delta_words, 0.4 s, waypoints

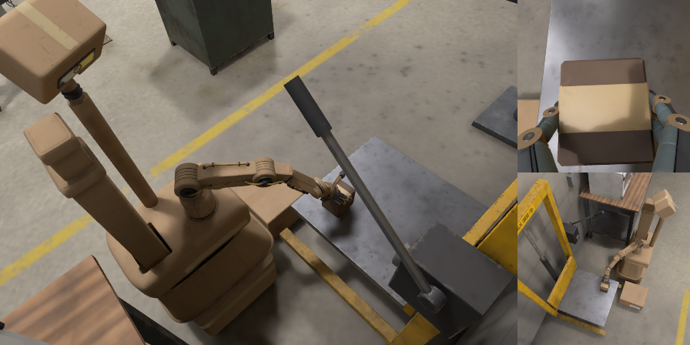R 166 1193 742, 41 82 39, 68 1 -73, 82, tips 0 -48 122, 10 49 123, -10 48 123. Camera 1619, -10 80 59, 99 12 0

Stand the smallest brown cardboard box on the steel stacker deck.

R down 4 tipaway 0 close 15t500533496i500471498m500471498
